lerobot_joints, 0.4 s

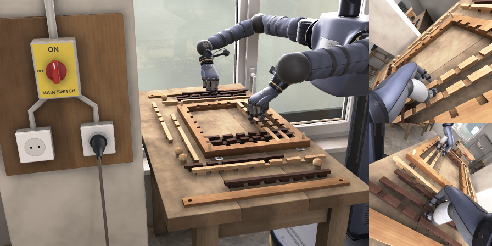R joints 93 76 -109 91 129 -68 -88, 447 -375 17, 0 0 -100, -1 100 0, 2, tips 15 34 124, 16 58 125, 6 43 72, -10 40 64, -21 39 58. L joints 90 15 -109 131 43 -95 122, 381 -1 22, 3 -2 -100, -100 -1 -3, 8, tips 16 -32 124, 16 -64 125, 7 -45 63, -10 -43 56, -22 -42 51. Torso joints 602. Base. Camera 932 1355 587, -18 -91 -37, -98 20 -2
{"right_j1.pos": 92.6, "right_j2.pos": 75.6, "right_j3.pos": -109.2, "right_j4.pos": 91.4, "right_j5.pos": 129.1, "right_j6.pos": -67.5, "right_j7.pos": -88.4, "right_grip.pos": 2, "right_thumb_x.pos": 15.0, "right_thumb_y.pos": 34.2, "right_thumb_z.pos": 124.0, "right_index_x.pos": 15.8, "right_index_y.pos": 58.4, "right_index_z.pos": 125.1, "right_middle_x.pos": 6.2, "right_middle_y.pos": 43.5, "right_middle_z.pos": 72.4, "right_ring_x.pos": -9.6, "right_ring_y.pos": 40.0, "right_ring_z.pos": 64.1, "right_little_x.pos": -21.2, "right_little_y.pos": 39.0, "right_little_z.pos": 57.7, "left_j1.pos": 89.8, "left_j2.pos": 14.6, "left_j3.pos": -109.3, "left_j4.pos": 131.1, "left_j5.pos": 42.7, "left_j6.pos": -94.8, "left_j7.pos": 122.0, "left_grip.pos": 8, "left_thumb_x.pos": 16.4, "left_thumb_y.pos": -31.9, "left_thumb_z.pos": 123.8, "left_index_x.pos": 16.0, "left_index_y.pos": -64.0, "left_index_z.pos": 125.3, "left_middle_x.pos": 6.9, "left_middle_y.pos": -44.9, "left_middle_z.pos": 63.4, "left_ring_x.pos": -10.1, "left_ring_y.pos": -42.7, "left_ring_z.pos": 56.3, "left_little_x.pos": -22.2, "left_little_y.pos": -42.2, "left_little_z.pos": 51.0, "t1.pos": 602.2, "forward.pos": 0.0, "left.pos": 0.0, "turn_left.pos": 0.0}

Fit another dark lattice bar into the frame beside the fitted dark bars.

{"right_j1.pos": 92.9, "right_j2.pos": 75.8, "right_j3.pos": -109.1, "right_j4.pos": 91.7, "right_j5.pos": 128.9, "right_j6.pos": -67.7, "right_j7.pos": -88.1, "right_grip.pos": 0, "right_thumb_x.pos": 15.9, "right_thumb_y.pos": 48.1, "right_thumb_z.pos": 119.2, "right_index_x.pos": 17.8, "right_index_y.pos": 45.4, "right_index_z.pos": 120.1, "right_middle_x.pos": 6.3, "right_middle_y.pos": 43.5, "right_middle_z.pos": 68.5, "right_ring_x.pos": -9.6, "right_ring_y.pos": 39.9, "right_ring_z.pos": 60.2, "right_little_x.pos": -20.4, "right_little_y.pos": 39.9, "right_little_z.pos": 53.8, "left_j1.pos": 95.5, "left_j2.pos": 19.4, "left_j3.pos": -104.3, "left_j4.pos": 133.4, "left_j5.pos": 49.7, "left_j6.pos": -93.9, "left_j7.pos": 117.7, "left_grip.pos": 11, "left_thumb_x.pos": 16.2, "left_thumb_y.pos": -29.7, "left_thumb_z.pos": 124.0, "left_index_x.pos": 15.9, "left_index_y.pos": -63.6, "left_index_z.pos": 125.2, "left_middle_x.pos": 6.9, "left_middle_y.pos": -43.9, "left_middle_z.pos": 68.3, "left_ring_x.pos": -10.1, "left_ring_y.pos": -41.2, "left_ring_z.pos": 59.8, "left_little_x.pos": -21.8, "left_little_y.pos": -40.7, "left_little_z.pos": 54.0, "t1.pos": 601.1, "forward.pos": 0.0, "left.pos": 0.0, "turn_left.pos": 0.0}
